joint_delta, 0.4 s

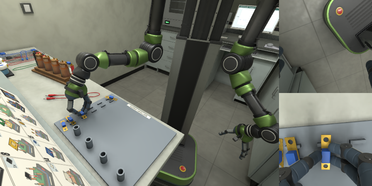R joints 33 -4 101 10 -59 165, 447 -440 883, 0 1 -100, -94 35 0, 9, tips 0 -13 145, 12 13 147, -12 13 146. L joints 46 -12 69 -1 -106 0, 166 316 674, -11 -10 -99, -69 -71 15, 126, tips 0 75 145, 12 -74 147, -12 -74 147. Torso joints 733. Base. Camera 832 -41 1337, -79 -25 -56, -34 94 6

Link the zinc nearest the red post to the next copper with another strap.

R511500557504440497491t500510495i500493497m500493497 B500500500
